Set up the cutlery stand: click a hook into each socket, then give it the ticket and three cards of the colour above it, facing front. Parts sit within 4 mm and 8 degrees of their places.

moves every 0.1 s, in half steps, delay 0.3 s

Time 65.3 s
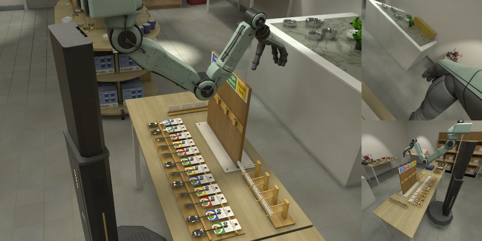C534 R599666617500600500587500550115t519487648i527625649m505626650r484626645e527678583

hold
Rm500498500
Ri497500500m500477498r500488501
Ri495500500m501448482r500451492
Ri493500499m502436455r502430465
Rm502455450r503442438
Rm502481465r503474446
Rm501496487r501495471
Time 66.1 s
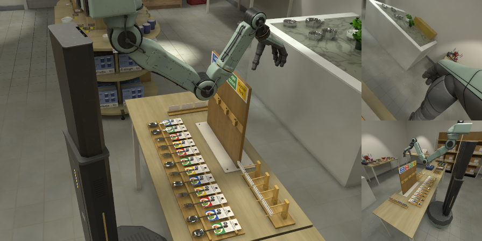C534 R599666617500600500587500550105t519487648i524625649m505598646r484606646e527678583

Rm500498492r500500491
Rm500500494
Rm500500496 B500500497
B499500491
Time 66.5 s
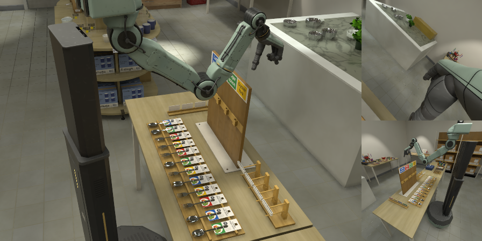C534 R599666617500600500587500550081t520487647i520621650m508553595r486549582e527678583

B499500482
B498500472
R502500496 B497500464
B496500457
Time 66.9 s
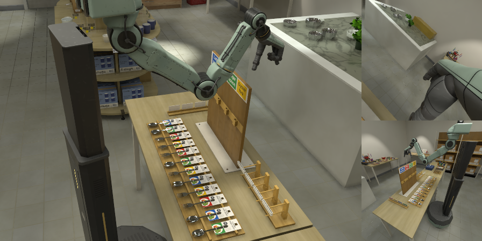C534 R599666615500600500587500549081t520487647i520621650m508553590r486549580e527678582

R500498496 B496500450
B496500445
B496500441
B496500438
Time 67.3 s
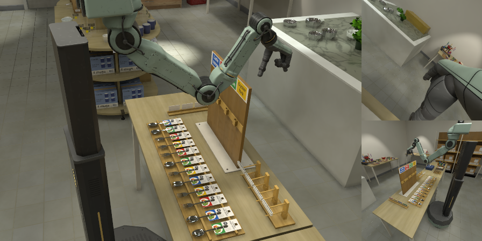C534 R604666596500600500592500539081t520487647i520621650m508553590r486549580e529678571

B495500436
B495500435
R498500498 B495500436
B495500439
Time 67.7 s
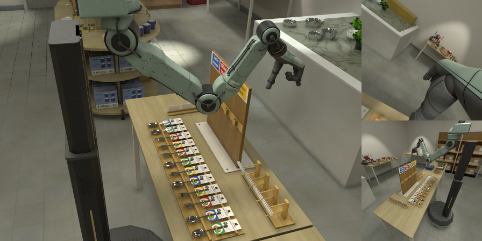C534 R608666564500600500597500522081t520487647i520621650m508553590r486549580e529678553

B495500442
B496500447
B497500453
R500500502 B497500460
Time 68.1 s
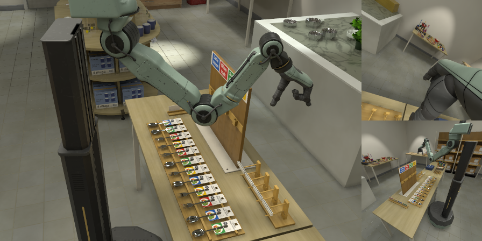C534 R605666528500600500600500503081t520487647i520621650m508553590r486549580e526678533

R500500504 B497500467
B498500476
B499500485
R502500504 B500500494
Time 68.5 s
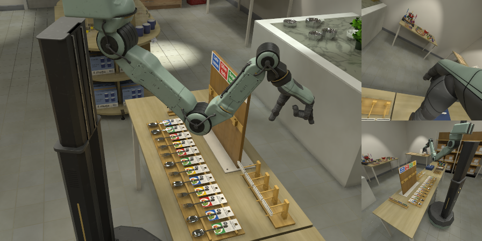C534 R599666502500600500599500488081t520487647i520621650m508553590r486549580e521678519

hold
hold
hold
hold
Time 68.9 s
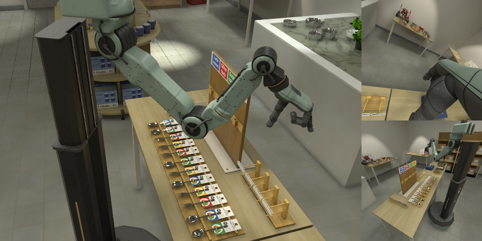C534 R595666494500600500599500483081t520487647i520621650m508553590r486549580e519678514

hold
R500502500
R500510500e500510500
R500524500e500524500
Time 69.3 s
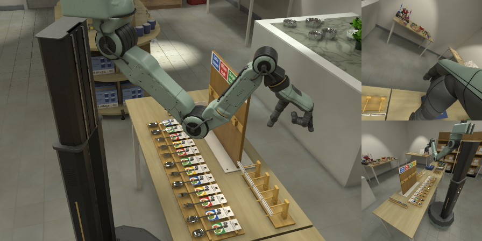C534 R596666494500600500599500483081t520487647i520621650m508553590r486549580e519678514

R500536500e500536500
R500544500e498542500
R500550500e496546502
R500544500e498544500
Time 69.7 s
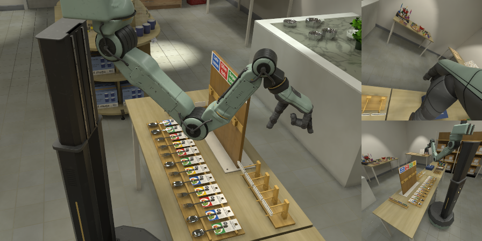C534 R596669494500600500599500483081t520487647i520621650m508553590r486549580e519681514

R500542500e500542500
R500542500e500542500
R500542500e500542500
R500540500e500542500
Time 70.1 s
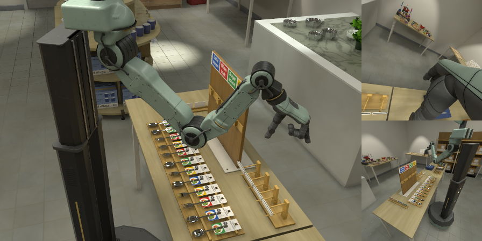C534 R596679494500600500599500483081t520487647i520621650m508553590r486549580e518691515

R500540500e500540500
R500540500e500540500
R500540500e500540500
R500538500e502538500
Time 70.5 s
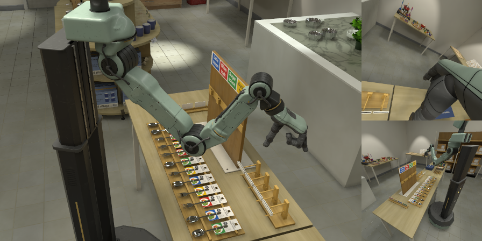C534 R596689494500600500599500483081t520487647i520621650m508553590r486549580e518700515

R500538500e500540500
R500540500e500540500
R500538502e502538500
R500528502e506534497
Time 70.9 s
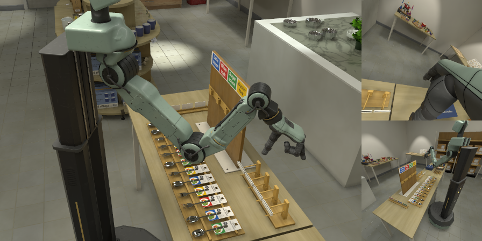C534 R596698494500600500599500483081t520487647i520621650m508553590r486549580e518709515

R500516500e506520497
hold
hold
hold
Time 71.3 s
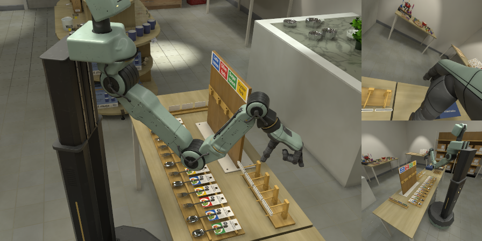C534 R596705494500600500599500483081t520487647i520621650m508553590r486549580e519717514

hold
hold
R499506508498496498500t500503501i500498500
R498512516496490496500t500506501i500495500
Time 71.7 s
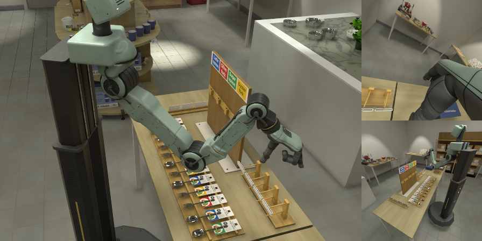C534 R596706494500600500599500483081t520487647i520621650m508553590r486549580e519718514

R495522529493480493500t500509501i500493500
R494530541491472489500t500510500i500495498
R492536547489468487500t500510500
R492538547489468487500t500510500i500496499
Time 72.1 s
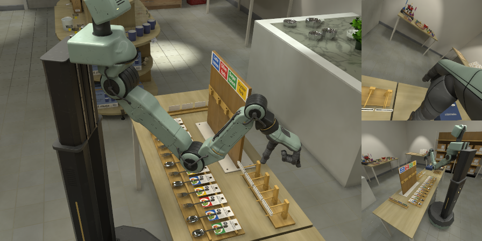C534 R596708496502600498599498489072t520492649i520613652m508553590r486549580e518720515

R490538547489466487500t500510500i500493500
R490538547489466487500t500511500i500490500
R492538547489466487500t500511500i500489500
R492538547489466487500t500511500i500490500
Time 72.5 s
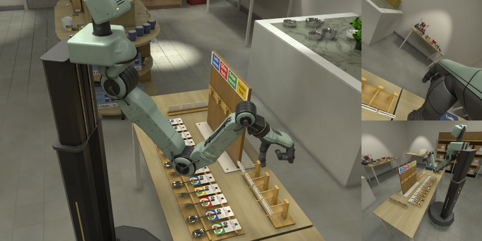C534 R594716506513599491598488513057t520505649i520608650m508553590r486549580e510729521

R492538547489468487500t500510500i500490500
R492540547489468487500t500509500i500489500
R490538547489466487500t500509500i500496500
R490538547491466487500t500502500i500496500
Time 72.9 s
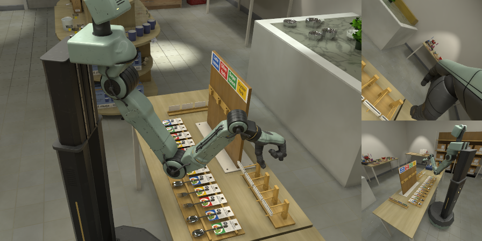C534 R593724517526596487590481540036t520518649i520594650m508553590r486549580e501738526

R492538545491466487500t500503500i500496500
R492538545489466487500t500503499i500495499
R492538545489466489500t501521495i502480495m500500497r500500498
R492540545489466489500t500501500i500499500m500500499r500500501
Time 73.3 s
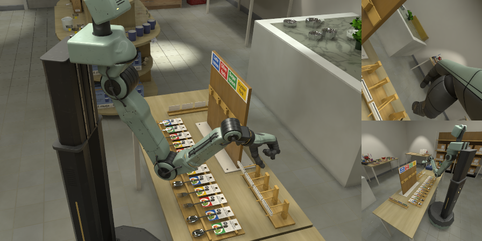C534 R591732527540591487574477563025t520526649i520587650m508553590r486549580e491744530

R492540545489468487500t501510498i501491498m500500499r500500499
R492538545489468487500t499490502i498510502m500500502r500500501
R492538545489466487500i499507502
R492538545489466487500
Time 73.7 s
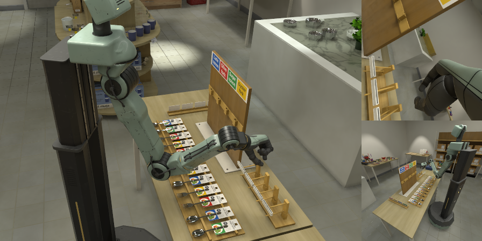C534 R590740537551585491553477582010t520536647i521577648m508552588r486549579e484748534

R494538545489466487500t500497501
R494538545489466487500
R494538543489466487500
R492538543489466487500
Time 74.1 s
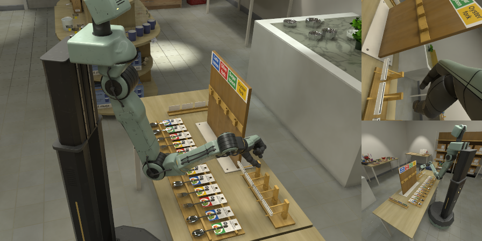C534 R589748548561579497528481594020t519529648i520584650m508552590r486549580e479750537

R492538543489466487500
R494538543489466489500
R494538545489466489500
R498538542489470487500
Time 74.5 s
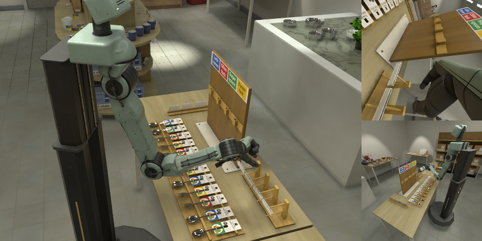C534 R588757558569572508501489599021t519528649i520584650m508552590r486549580e476752539

R511538533491478491500
R520536522496486496500
R517522510
hold
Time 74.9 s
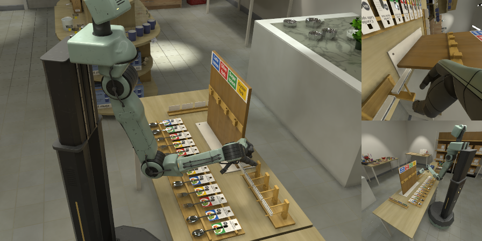C534 R587765568572567518477499597021t519528649i520584650m508552590r486549580e476752541

hold
hold
hold
R508508501
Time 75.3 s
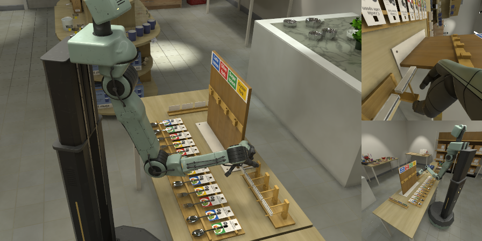C534 R590769570572566521473500596021t519528649i520584650m508552590r486549580e479751541

R516514502
R525522506500500498500
R529526507
R523520506
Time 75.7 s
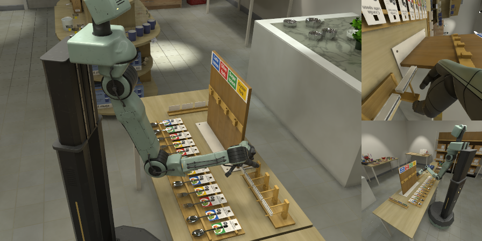C534 R591770570572566520473500596021t519528649i520584650m508552590r486549580e479751541

R512510503t500504500i500497500
R504506502t500507500i500494500
R502502500i500494500
Rt500506500i501493500
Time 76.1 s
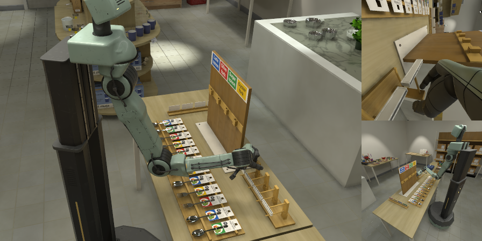C534 R596775572572566521473500596021t519528649i520584650m508552590r486549580e483749541

Rt500505500i501494500
Rt500501500i500498500
Rt502517495i503483494m500500498r500500498
Rt504533487i506467486m500499496r500500496
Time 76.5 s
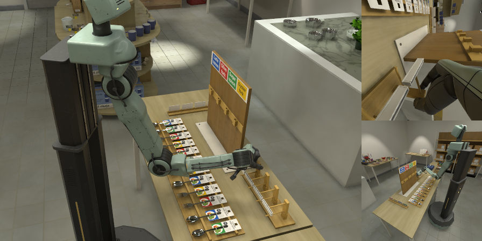C534 R597775572573566520473500596010t519535649i521577651m508552590r486549580e483749541

Rt506544478i509457477
R502494500500500504500m500500496r500500496
R502488502501500506500t506544479i509456477m500500496r500500497
R506474501501502510500m500500496r500500497
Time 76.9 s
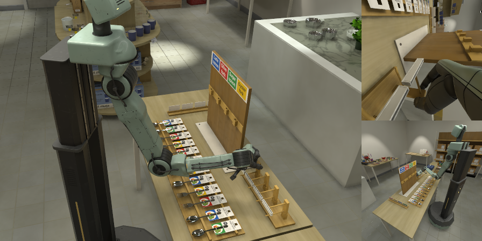C534 R597775572573566520473500596007t520538649i521575650m508552587r486549577e483749541

R506460501499502514500t506543479m500500496r500501497
R502438502499502512500
R492420503m500500496r500501497
R470418505502500502500
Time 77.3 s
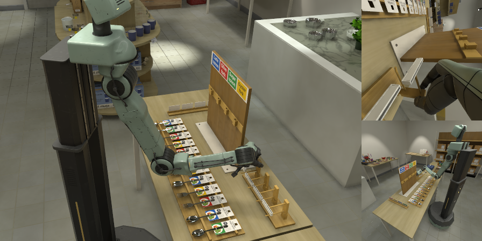C534 R598771572569570520474498596006t520538648i521575650m508552582r487549573e486748541

R446424507504500500500m500501497r500501497
R425434509504502500500
R411442510506502499500
R405444513506500499500
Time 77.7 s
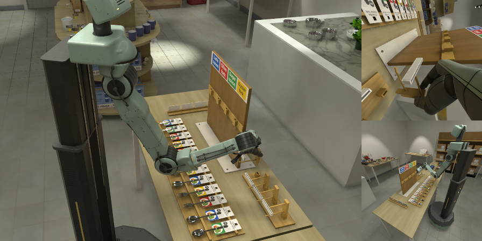C534 R593755573566573520475497597006t520539648i521575650m508552578r486550569e490746541

R405444513506500501500
R407444513506502501500
R411446518506502501500
R423452533
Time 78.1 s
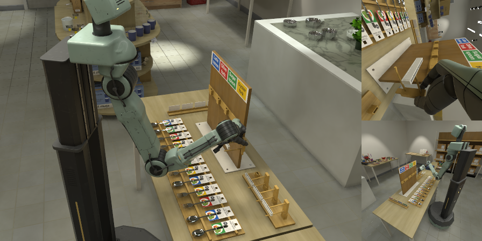C534 R573741575567571522476493597007t520539648i521575650m508553577r486551568e480750542

R436458550
R457466574m500501499r500501499
R473474593500498500500
R479476602
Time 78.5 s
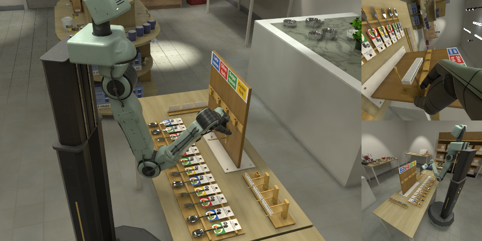C534 R555730580567571523477490597007t520539648i521575650m508553577r486551568e472753543

R484478606500496500500
R484478608498496500500
R484478610
R486478610500498500500
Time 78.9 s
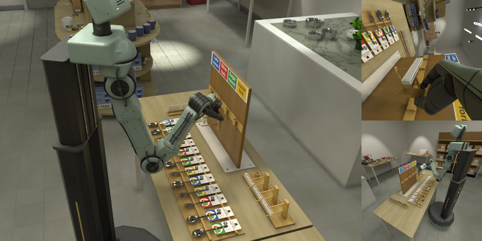C534 R549724601567571522477491597007t520539648i521575650m508554576r486552567e472753549

R486478608498496500500
R484478610
R484478610500498500500
R486478610498498498500
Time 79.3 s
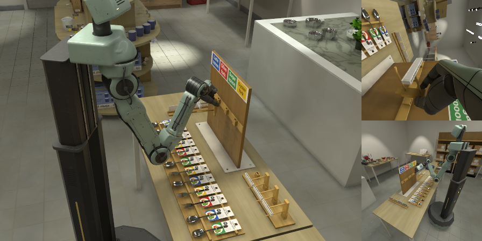C534 R545719625566572521476493597007t520539648i521575650m508554576r486552567e478750561

R486476610
R484478608498496500500
R486478606
R495482597500498500500
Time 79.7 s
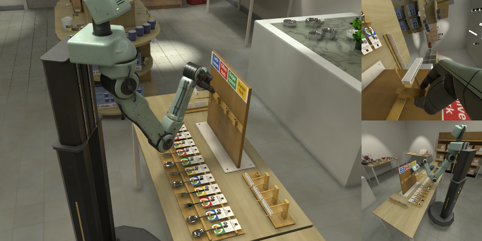C534 R542714649566572520475496597007t520539648i521575650m508554576r486552567e482745576

R506488584
R522496560500498500500
R533502535
R534506517
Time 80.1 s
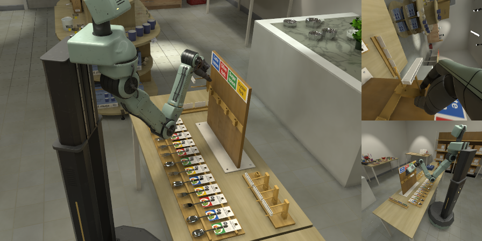C534 R539710671565573520474497596007t520539648i521575650m508554576r486552567e483737592

R525506508
hold
R504500500
hold
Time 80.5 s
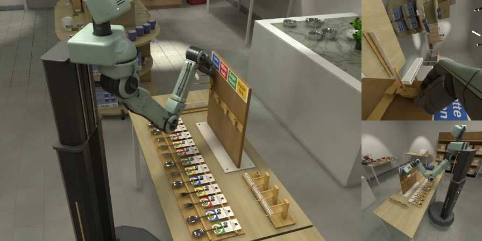C534 R545711678565573520473497596007t520539648i521575650m508554576r486552567e486733597

hold
R504504500500498498500
R506508499
R506514499498498498500
R506518499498496498500
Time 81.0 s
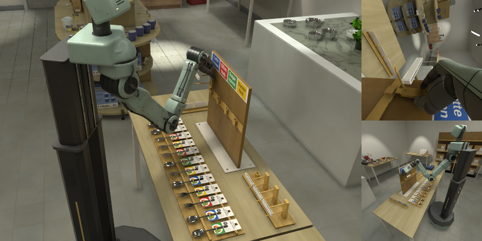C534 R545711678565573521473497596007t520539648i521575650m508554576r486552567e486733596

R506520499
R506518499
hold
hold
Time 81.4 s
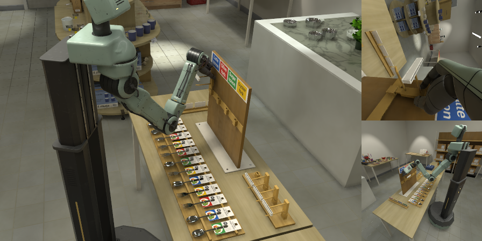C534 R545713678566572521471498596007t520539648i521575650m508554576r486552567e486734595

R506504499
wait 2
R506508499
R506512499
R506518499
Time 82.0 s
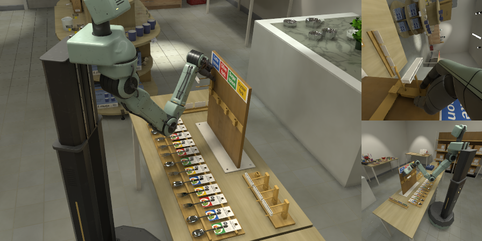C534 R545715678566572522470498596007t520539648i521575650m508554576r486552567e485735594

R506522499498500502500
R506524499
R506524501500502502500
R506530501500504502500t506542481
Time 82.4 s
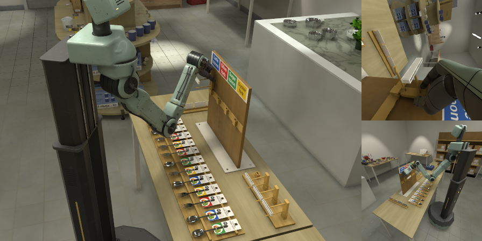C534 R545717678566572522470498596007t520539648i521575650m508554576r486552567e484736593

R506532501
R508532503496500502500t507542480
hold
hold
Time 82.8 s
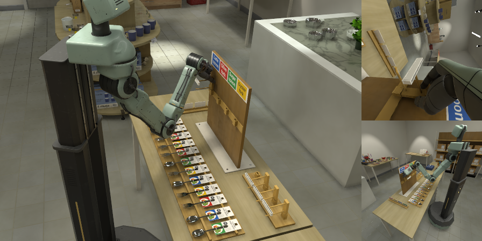C534 R545718678566572521472497596007t518540648i521576650m508554576r486552567e483737592

R508528501
R508524501496500502500
R506516501
R506508501498500500500
R504504500
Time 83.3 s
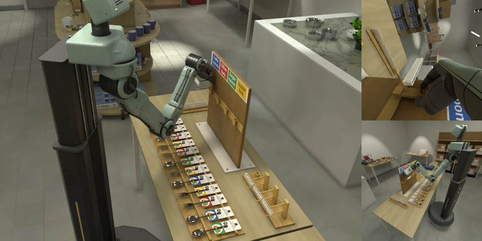C534 R545718678566572521473497596006t517540648i521576650m508554576r486552567e482737592

R502500500
R502500500500500500500
hold
hold
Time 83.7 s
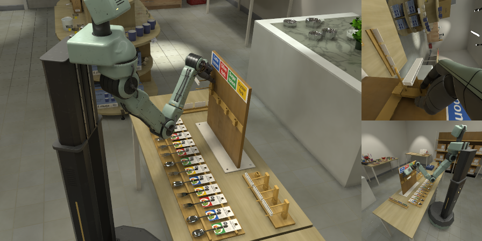C534 R545718678567572521474497596007t518539648i521576650m508554576r486552567e482738592

R504502500500498502500
R504502500500496502500t504533487i506465485
R504504500t501512497i502487497
Rt499500500i499500500
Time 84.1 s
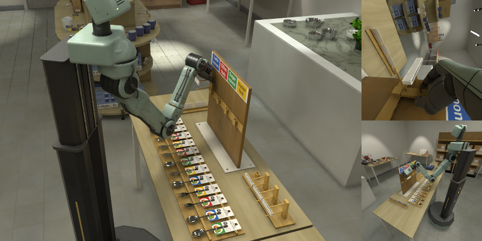C534 R545718678567572521474497596007t519539648i521576650m508554576r486552567e482737592

Rt500499500i499500500
R506506499i500500499
Rt500499499i500500499
Rt500497499i500502499
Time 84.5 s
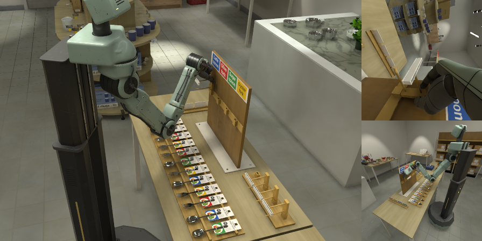C534 R545718678566572522472496596008t519538648i521577651m508554576r486552567e483737592

Rt499491500i499505499m500499503r500499504
Rt500490501i499507500m500499507r500498506
Rt500491501i499507500m500500507r500499507
Rt500493501m500500507r500499507
